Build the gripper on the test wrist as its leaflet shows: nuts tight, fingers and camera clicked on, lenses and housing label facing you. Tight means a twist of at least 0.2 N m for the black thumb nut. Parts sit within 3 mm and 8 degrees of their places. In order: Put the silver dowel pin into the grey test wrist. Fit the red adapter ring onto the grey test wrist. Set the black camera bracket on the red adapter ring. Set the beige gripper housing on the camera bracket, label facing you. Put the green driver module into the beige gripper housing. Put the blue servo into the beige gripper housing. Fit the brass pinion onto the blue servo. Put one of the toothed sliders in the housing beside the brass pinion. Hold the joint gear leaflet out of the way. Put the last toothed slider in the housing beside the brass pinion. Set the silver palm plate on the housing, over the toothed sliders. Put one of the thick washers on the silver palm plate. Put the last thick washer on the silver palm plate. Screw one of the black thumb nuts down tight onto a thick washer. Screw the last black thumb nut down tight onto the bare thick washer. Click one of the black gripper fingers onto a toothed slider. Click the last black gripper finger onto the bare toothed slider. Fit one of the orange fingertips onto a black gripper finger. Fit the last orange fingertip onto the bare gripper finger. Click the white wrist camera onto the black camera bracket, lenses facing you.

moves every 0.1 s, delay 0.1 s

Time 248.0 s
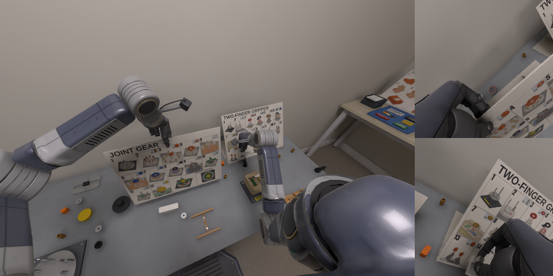C546 R545640367499600505488495599000t515536624i516555625m507544564r490542557l478541552e556631274 L462596337505597478520477405000t516461624i523448624m508450625r489457556l478458551e400562283 E480546

hold
hold
hold
L500501499500497500500
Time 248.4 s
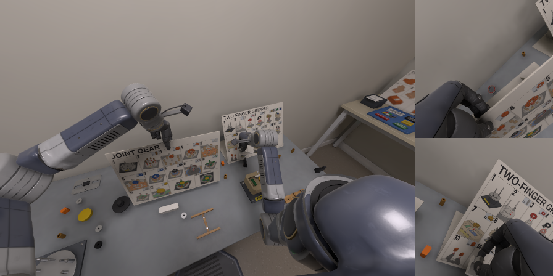C546 R545640367499600505488495599000t515536624i516555625m507544564r490542557l478541552e556631274 L462599337505597478520478405000t516461624i523448624m508450625r489457556l478458551e400564282 E480546

L499506499500495500500
L499512499500496500500e500502500
L500516498500497500500
L500517498
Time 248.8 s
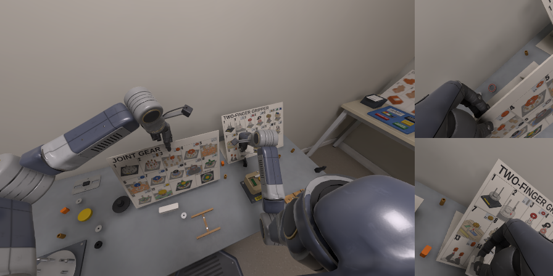C546 R545639367499600505488495599000t515536624i516555625m507544564r490542557l478541552e556631275 L462602337506597478525478406000t516461624i523448624m508450625r489457556l478458551e400564282 E480546

L499517499
L499514500499500500500
L498511502
L497507507497500499500
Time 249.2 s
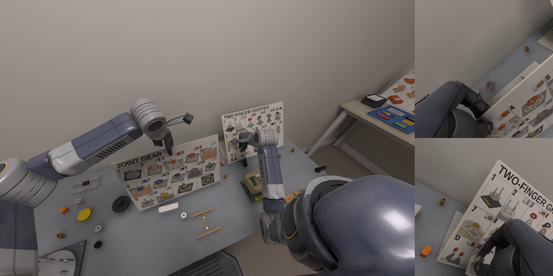C546 R545639367499600505488495599000t515536624i516555625m507544564r490542557l478541552e556631275 L462609337506597478526477406000t516461624i523448624m508450625r489457556l478458551e400568282 E480546

L495504512495500498500
L495503514494500498500
L495504514494500498500
L495504513495500498500
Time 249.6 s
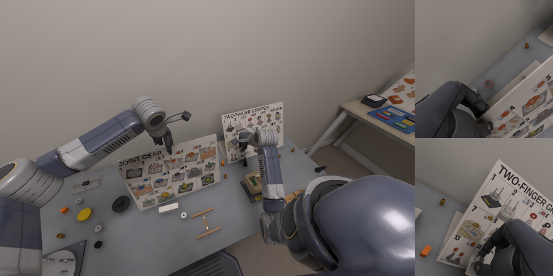C546 R545639367499600505488495599000t515536624i516555625m507544564r490542557l478541552e556631275 L460612342508595471525470408000t516461624i523448624m508450625r489457556l478458551e402569283 E480546

L495504512495500498500
L495504511495500498500
L495504510495500498500e508497505
L496504508496500498500
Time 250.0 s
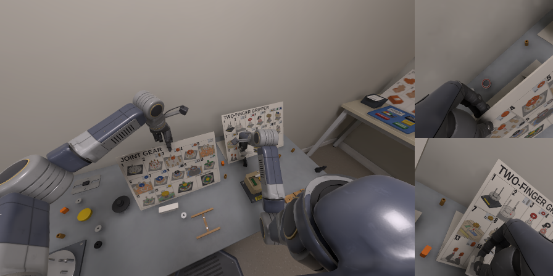C546 R545639367499600505488495599000t515536624i516555625m507544564r490542557l478541552e556631275 L458614348511592463524461411000t516461624i523448624m508450625r489457556l478458551e406570286 E480546

L496504508497500499500
L497504508496500499500
L497503508496500499500
L497503507497500499500
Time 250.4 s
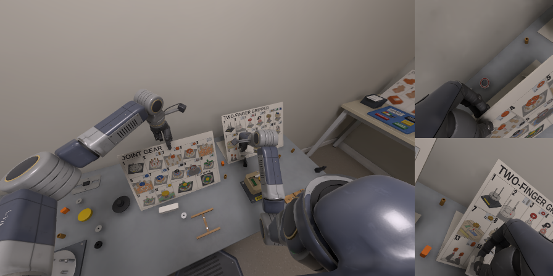C546 R545640367499600505488495599000t515536624i516555625m507544564r490542557l478541552e556631274 L457617352514589457523455414000t516461624i523448624m508450625r489457556l478458551e410569288 E480546

L497502505498500499500
L498501502
hold
L500499499500499500500
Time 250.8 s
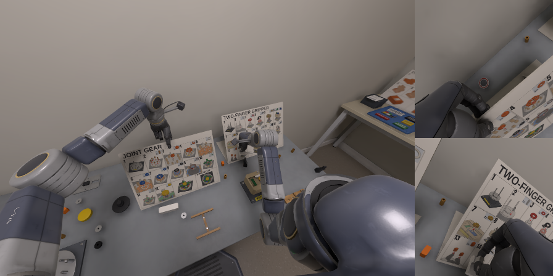C546 R545640367499600505488495599000t515536624i516555625m507544564r490542557l478541552e556631274 L456618355515587453522451416000t516461624i523448624m508450625r489457556l478458551e413569289 E480546

hold
hold
L499499498t501483493i498507497m498510494
Lt500494498i499502499m499504498
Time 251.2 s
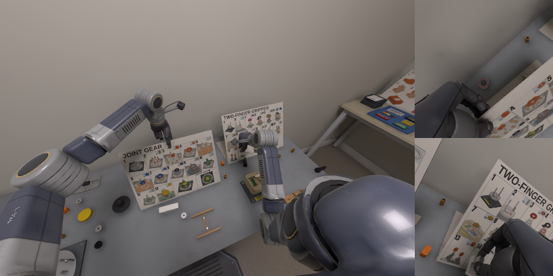C546 R545640367499600505488495599000t515536624i516555625m507544564r490542557l478541552e556631274 L456618355515587454523451416000t516461624i523448624m508450625r489457556l478458551e413569289 E480546

Lt500501500i500499500m500499500
Lt500502500i500498500m499498500
Lt500503500i500497500m500497500
Lt499504500i500496500m500496500
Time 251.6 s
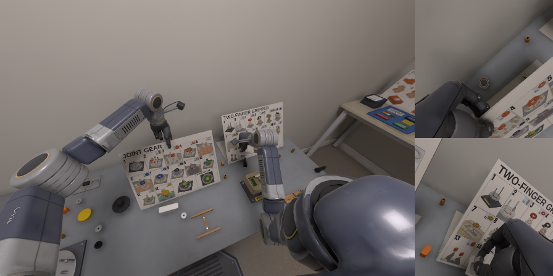C546 R545640367499600505488495599000t515536624i516555625m507544564r490542557l478541552e556631274 L456618355515587454523451416002t516464624i523446625m508447625r489457556l478458551e413569289 E480546

Lt499512501i501487501m500484500r500502504l500501504
Lt499513500i501485501m499482500l500501503
Lt500510500i500487500r500502507l501502506
Lt500505500i500493500r500500504l500500503
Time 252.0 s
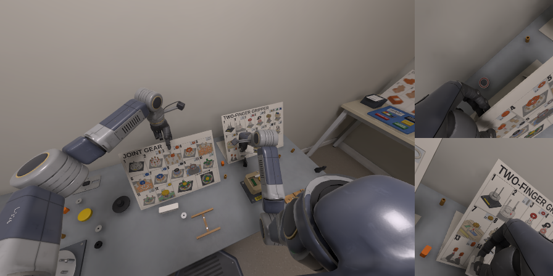C546 R545640367499600505488495599000t515536624i516555625m507544564r490542557l478541552e556631274 L456618355515587453523451416028t515475624i524433625m508432625r490459559l478459554e413569289 E480546

Lm499498500r500500504l500499503
Ll500500502
Lr500500502
Lr500500502
Ll501500501
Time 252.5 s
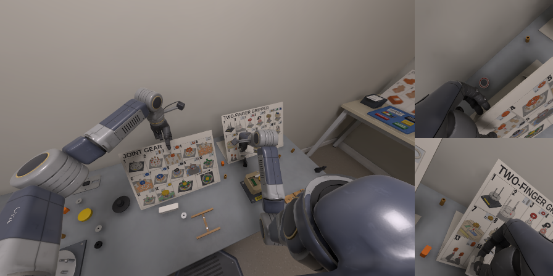C546 R545640367499600505488495599000t515536624i516555625m507544564r490542557l478541552e556631274 L456618355515587453523451416035t515478624i524428625m506428625r490459564l478460558e413569289 E480546

Lr500501501l501500501
hold
R500498498500499500500 L500498499l500501501
R501493495498497499500 L499491503
R502487492494496498500 L497482508
R504479487490493498500t502508498i501495499 L496475512
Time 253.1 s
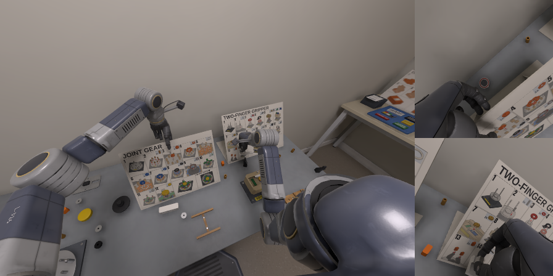C546 R545639367499600503486497599000t515536624i516555625m507544564r490542557l478541552e556631275 L456617356515587453523451416035t515478624i524428625m506428625r490460566l478461559e413569290 E480546

R505474484487491497500 L494472512l501500500
R505472483486490496500 L490470502501500501500
R504474483487491497500t501506498i501493497 L484471489503499501500e482485493
R503479486490493497500 L472483476506498502500
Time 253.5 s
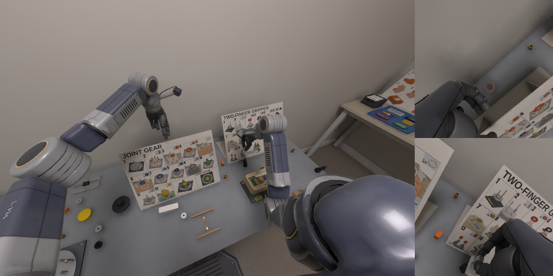C546 R547629360505599486474515595000t516537624i517557626m507544564r490542557l478541552e562626287 L453605360515587454523452416035t515478624i524428625m506428625r490460566l479461560e416562291 E480546

R501485490493495498500 L462496465507497503500
R500492494496497499500 L459503461508497502500
L461504462508497502500e455512458
L462504462507497503500e462509458
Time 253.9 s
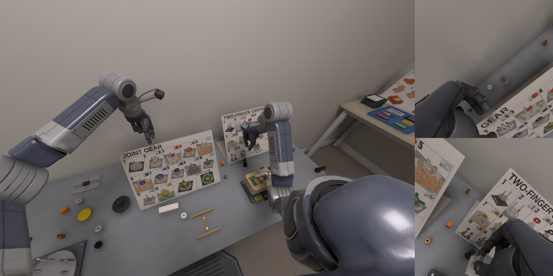C546 R549622356509597476467526591000t516536624i517556625m507544564r490542557l478541552e566621294 L438602348513592464528462412035t515478624i524428625m506428625r490460566l479461560e396564279 E480546

L462504462507497503500e466511454
L461504463508497503500e471512452
L461503463508497503500e475513448
L461504462507497503500e480513446
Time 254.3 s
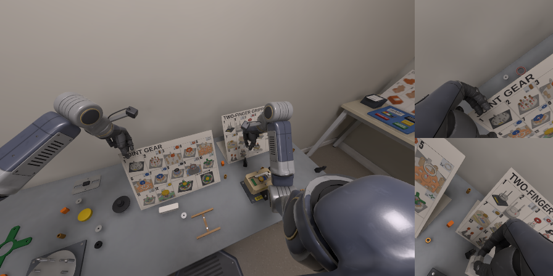C546 R549622356509597476467526591000t516536624i517556625m507544564r490542557l478541552e566621295 L421604332510597477534475409035t515478624i524428625m506428625r490460566l479461560e380568258 E480546

L461504462507497504500e485513444
L462504463507497504500e491515443
L462504463507497504500e497516441
L462504463507497504500e503517440
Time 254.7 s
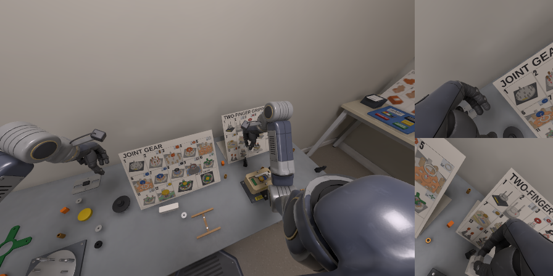C546 R549622356509597476467526591000t516536624i517556625m507544564r490542557l478541552e566621295 L404606316506599489540488409035t515478624i524428625m506428625r490460566l479461560e373575232 E480546

L462504463507497504500e509517439
L462504463508497504500e516517440
L461504463508497504500e522518442
L462504462507497504500
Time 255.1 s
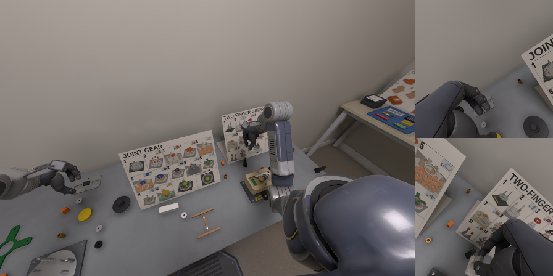C546 R549622356509597476467526591000t516536624i517556625m507544564r490542557l478541552e566621295 L386608301500600501544501410035t515478624i524428625m506428625r490460566l479461560e377583205 E480546

L463505463507496504500
L466508467507497504500
L470512471506498504500
L481515481503498502500e529532493
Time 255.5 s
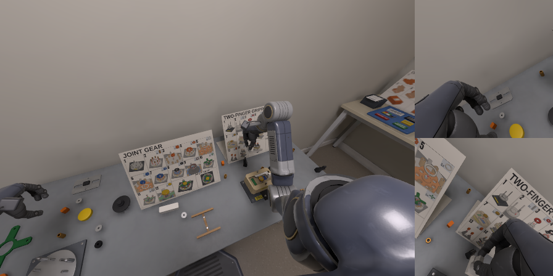C546 R549622356509597476467526591000t516536624i517556625m507544564r490542557l478541552e566621295 L369610286494599512548514413035t515478624i524428625m506428625r490460566l479461560e391592184 E480546

L492516492501499501500e525542512
L499511498e515528513
hold
hold
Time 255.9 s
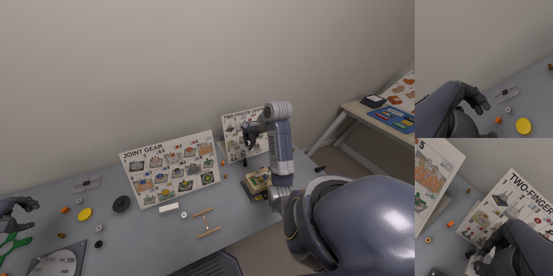C546 R549622356509597476467526591000t516536624i517556625m507544564r490542557l478541552e566621295 L363617281492598515549518415035t515478624i524428625m506428625r490460566l479461560e402606184 E480546

hold
hold
hold
R500500500
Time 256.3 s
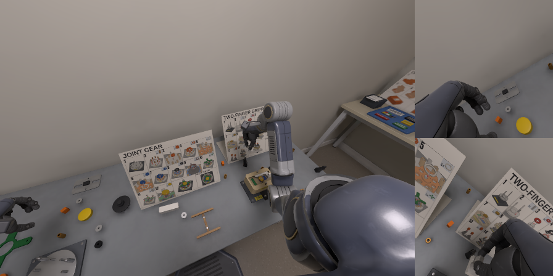C546 R549622356509597476467526591000t516536624i517556625m507544564r490542557l478541552e566621295 L364617281491598515549517414035t515478624i524428625m506428625r490460566l479461560e402606185 E480546

R499501500 L501500500
hold
L501499500
R501499499
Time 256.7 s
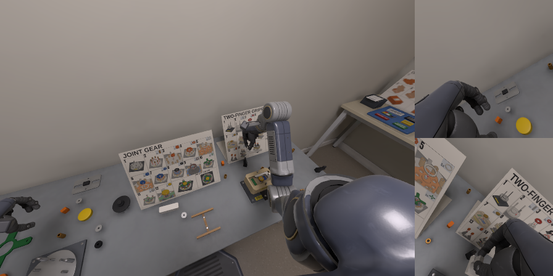C546 R548622356509597476467526591000t516536624i517556625m507544564r490542557l478541552e566621295 L364617281491598515549517414035t515478624i524428625m506428625r490460566l479461560e402606184 E480546

hold
B496501500
B484503500
B469505500
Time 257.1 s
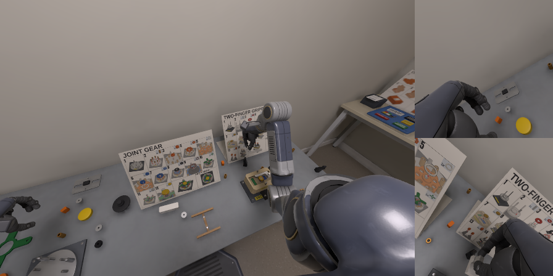C546 R549623356509596475467526591000t516536624i517556625m507544564r490542557l478541552e566621295 L364617281491599515549517414035t515478624i524428625m506428625r490460566l479461560e402606184 E480546

B457507501
B452508501
B454507501
B463505501
